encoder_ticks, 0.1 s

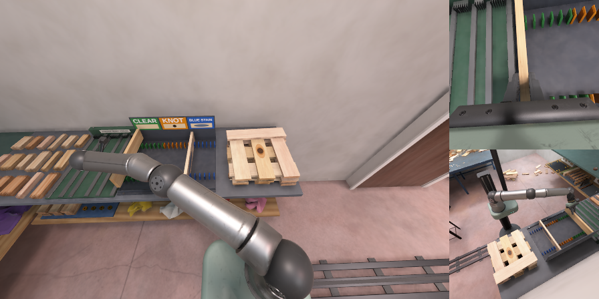R joints -51 78 49 32 94 -71 -94, 505 663 120, 61 4 -79, 0 -100 -5, 15. Torso joints 579. Base. Camera 11 148 739, 67 -2 -74, -3 -100 0
1463,2935,2605,2417,3117,1239,979,15,579,0,0,2048

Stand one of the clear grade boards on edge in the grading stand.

1462,2955,2598,2409,3109,1255,987,0,579,0,0,2048
